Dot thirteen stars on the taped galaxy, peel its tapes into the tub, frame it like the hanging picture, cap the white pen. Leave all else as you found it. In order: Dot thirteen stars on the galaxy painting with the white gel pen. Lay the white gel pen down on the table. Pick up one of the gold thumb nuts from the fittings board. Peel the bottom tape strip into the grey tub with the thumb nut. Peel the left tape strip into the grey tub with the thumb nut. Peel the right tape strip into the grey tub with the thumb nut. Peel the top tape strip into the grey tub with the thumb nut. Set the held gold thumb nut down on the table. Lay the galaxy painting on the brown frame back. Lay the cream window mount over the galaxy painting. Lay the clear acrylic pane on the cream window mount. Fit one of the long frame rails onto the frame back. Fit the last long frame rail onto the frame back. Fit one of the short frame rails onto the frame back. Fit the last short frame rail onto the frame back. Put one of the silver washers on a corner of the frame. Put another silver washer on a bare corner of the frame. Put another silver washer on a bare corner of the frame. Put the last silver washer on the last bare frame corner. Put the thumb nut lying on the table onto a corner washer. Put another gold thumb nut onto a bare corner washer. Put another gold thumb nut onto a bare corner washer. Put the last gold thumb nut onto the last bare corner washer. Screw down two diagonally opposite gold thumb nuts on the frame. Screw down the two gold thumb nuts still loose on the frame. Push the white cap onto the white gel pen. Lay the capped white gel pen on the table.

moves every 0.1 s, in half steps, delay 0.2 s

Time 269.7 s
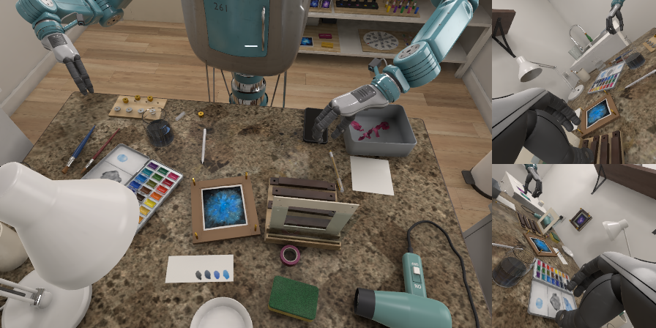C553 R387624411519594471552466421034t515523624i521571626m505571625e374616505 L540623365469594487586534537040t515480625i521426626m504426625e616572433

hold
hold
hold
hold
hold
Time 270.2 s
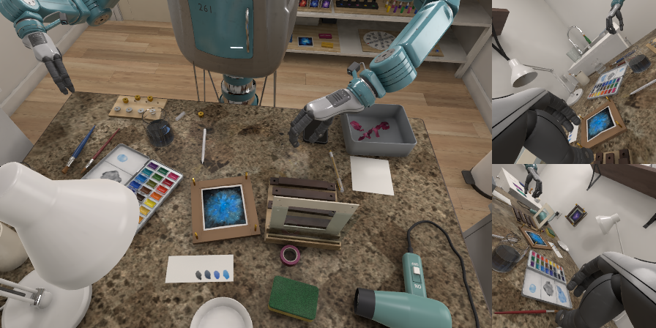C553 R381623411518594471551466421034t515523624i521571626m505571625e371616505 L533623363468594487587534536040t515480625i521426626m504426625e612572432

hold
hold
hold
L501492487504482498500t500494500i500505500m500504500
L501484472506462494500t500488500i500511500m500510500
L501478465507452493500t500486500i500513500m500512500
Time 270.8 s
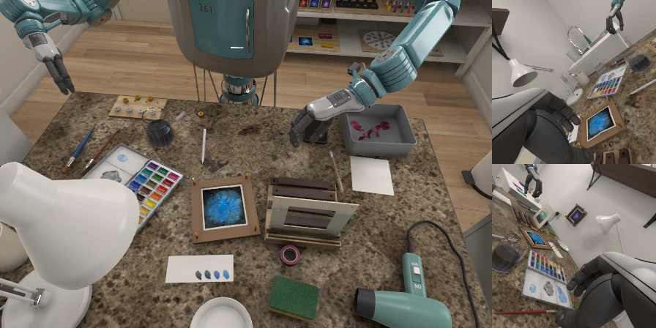C553 R380624411518594471551466421034t515523624i521571626m505571625e370616505 L533623363468594487587534536040t515480625i521426626m504426625e612572432

L500476464506450494500t500498500i500502500m500503500
L499476461508448495500t500491498i500507498m500503499
L499474454509438494500t500497500i500504500m500503500
L502470442511426490500t500493498i500506499m500503499
L502468427509422489500t501485495i499510497m500506498
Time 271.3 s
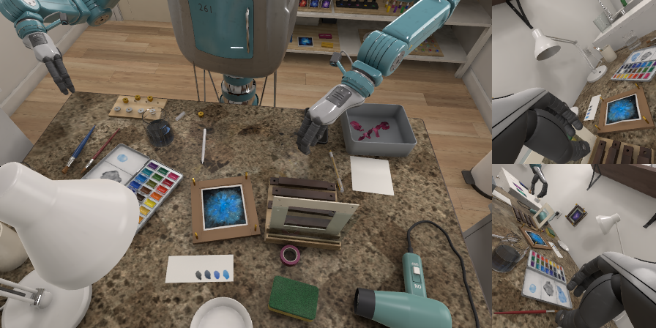C553 R380624411518594471551466421034t515523624i521571626m505571625e370616505 L534618353481597483563525573015t515467624i521438625m504436625e610572428

L500474412508428491500t500501500i500501500m500501500
L494486406506446494500t500495499i500504499m500502500
L491502411504472498500t499508502i501496501m500499501e436512437
L491512425501490498500i500496501m500501501e450504456
L494514443m500500501
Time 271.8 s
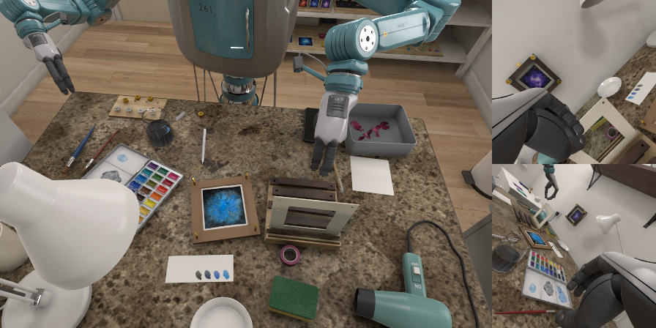C553 R380624411518594471551466421034t515523624i521571626m505571625e370616505 L534612332497599484513516598002t516459623i521445624m504440625e594578408

L495512463
L499506483t500501501
L500502496
hold
hold
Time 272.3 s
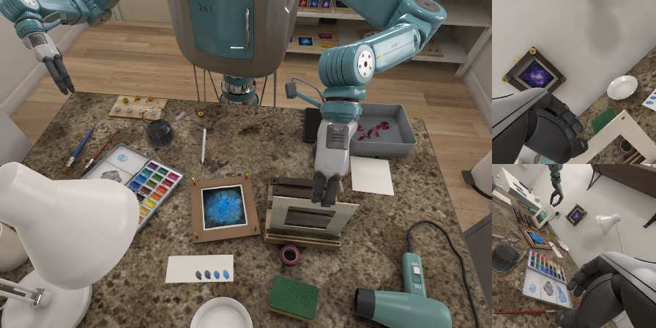C553 R380624411518594471551466421034t515523624i521571626m505571625e370616505 L533614321498599485511515598011t515466624i521441625m504440626e589579404

hold
hold
L503500499
hold
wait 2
L499506502
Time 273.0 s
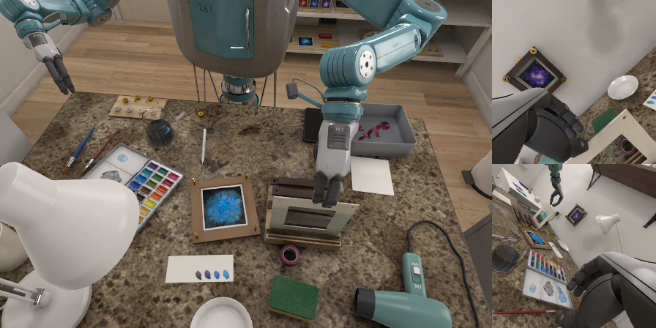C553 R380624411518594471551466421034t515523624i521571626m505571625e370616505 L533614321498599484511516598010t515466625i521441625m504440626e589579404

L499512502
L499520502
L501526503
L500524504
L500520507
L501516510
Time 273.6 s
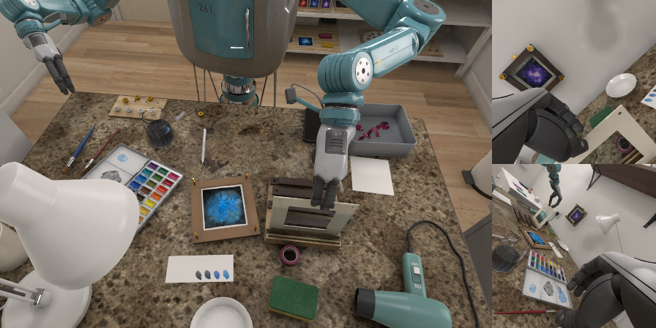C553 R380624411518594471551466421034t515523624i521571626m505571625e370616505 L533619322498599484511516598010t515466625i521441625m504440626e589581405

L502512511
L503510514
L502510516
L502510511
L500506507
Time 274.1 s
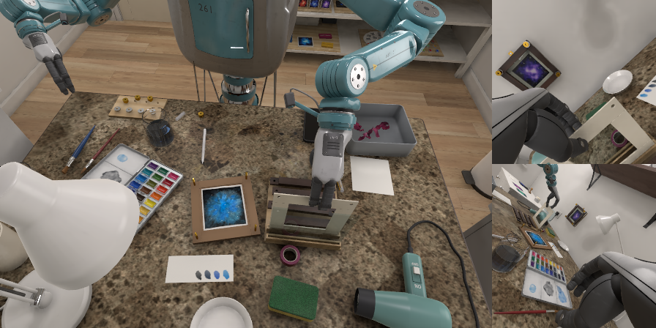C553 R380624411518594471551466421034t515523624i521571626m505571625e370616505 L533622325498599484511516598010t515466625i521441625m504440626e591582407

hold
hold
hold
Lt500494500i500505500m500505500
L500500500
Lt500494500i500505500m500506500
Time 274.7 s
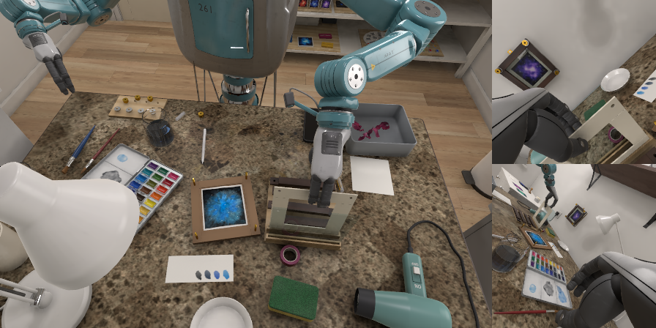C553 R380624411518594471551466421034t515523624i521571626m505571625e370616505 L534623326498599484511516598009t515465625i521441626m504441626e592582407

Lt500495500i500506500m500506500
Lt501494498i500504499m500502499
Lt502486494i499508496m500504497
Lt503477489i499512493m500506495
Lt503477490i499514493m500507496
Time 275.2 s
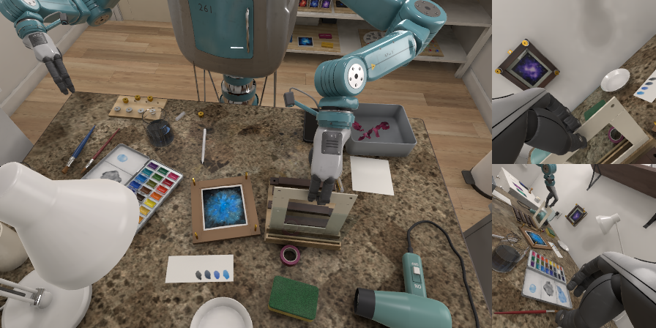C553 R380624411518594471551466421034t515523624i521571626m505571625e370616505 L533623326498599484511516598000t515460625i521447626m504446626e592582407

Lm501508496
L500496500
L502488501
L501470503
L498452503499502497500
L487444516494518491500
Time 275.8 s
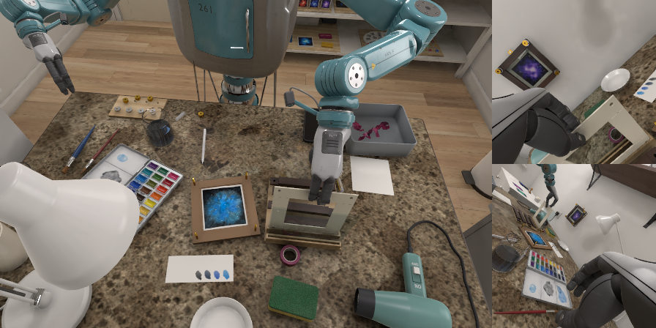C553 R380624411518594471551466421034t515523624i521571626m505571625e370616505 L534622326498599484511516598000t515458624i521447625m505446625e592582407

L470448535484544477500
L456458553474562466500
L446472561470574462500
L445484562468578460500e520486517
L445490562470580459500e517484514
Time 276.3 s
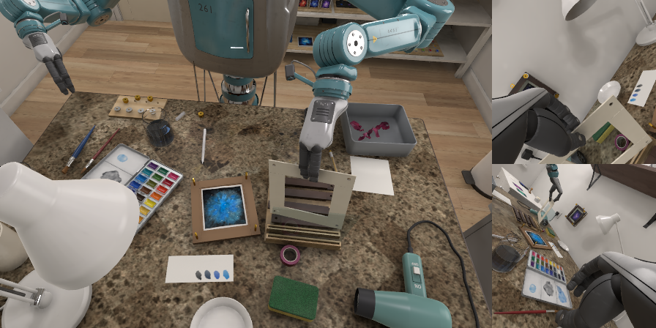C553 R380624411518594471551466421034t515523624i521571626m505571625e370616505 L528610333507596473540522589000t515458624i521447625m505446625e595578409

L446492561471578457500
L446498558471576453500
L445508552473572447500
L445522548475568439500
L443536540477560433500t501480491i499516493
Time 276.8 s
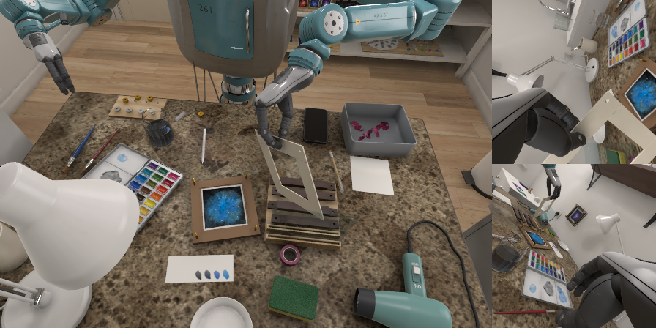C553 R380624411518594471551466421034t515523624i521571626m505571625e370616505 L512606349512577437596507527000t516458624i521446625m505446625e596575410

L444550531477552425500
L444560523476546420500e398500436
L445568519475540417500e383500438
L448574518476536415500e367506447
L450576518476534415500e359514461
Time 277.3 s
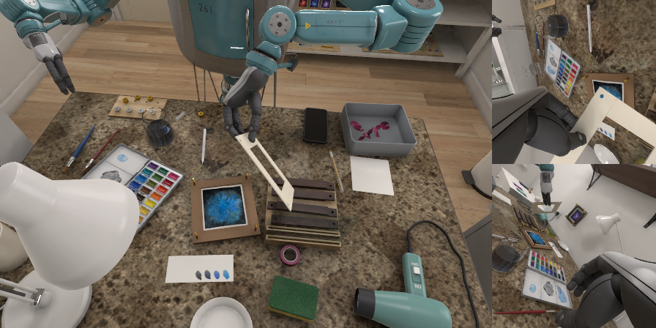C553 R380623411518594471551466421034t515523624i521571626m505571625e370616505 L498617357519551416582444485000t516457624i522445625m505446625e574575395

L451578516475534417500e358520477
L453584517477532418500e358530491
L461586515480526435500e382538505
L477582509489516462500
L491566503496508483500
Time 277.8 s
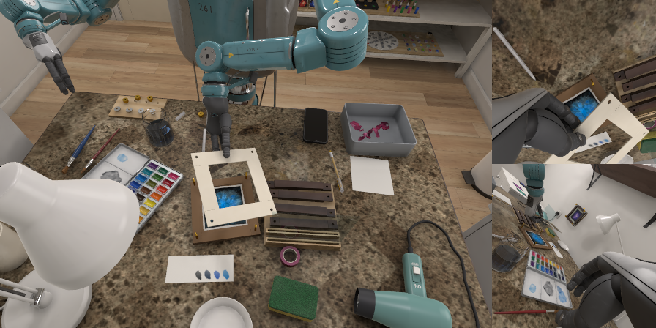C553 R380624411518594471551466421034t515523624i521571626m505571625e370616505 L485637360518516403514402487000t516458624i522446625m505447625e538582389

L498550503
L499532502500500500500
hold
L500504500
hold
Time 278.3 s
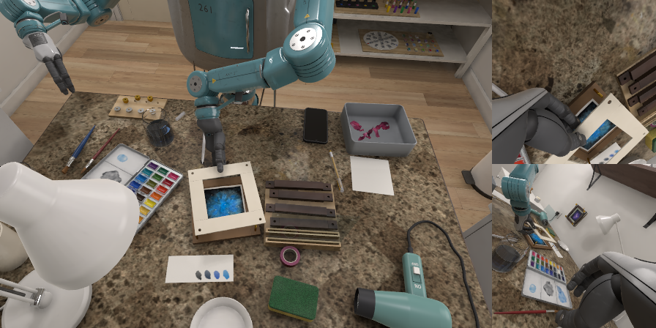C553 R380624411518594471551466421034t515523624i521571626m505571625e370616505 L483651361514510402501401490000t516458624i522446625m505447625e533588392

hold
L501502503501504498500
L500504504502508497500
L500508504506510494500
L499512502511508498500
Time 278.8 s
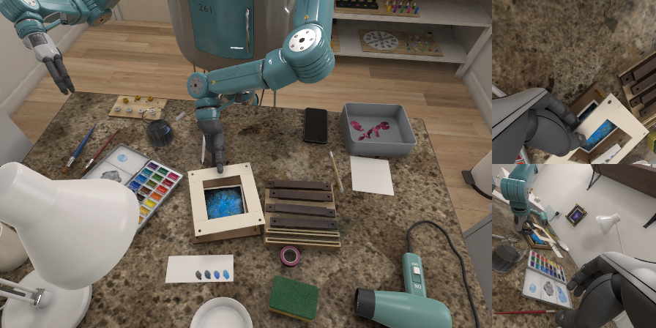C553 R380624411518594471551466421034t515523624i521571626m505571625e370616505 L483651361513511401501401489000t516458624i522446625m505447625e534588391

L499514502516504501500
L500512500518500502500
L501508498521500501500
L498504499521500504500
L498502499518500502500
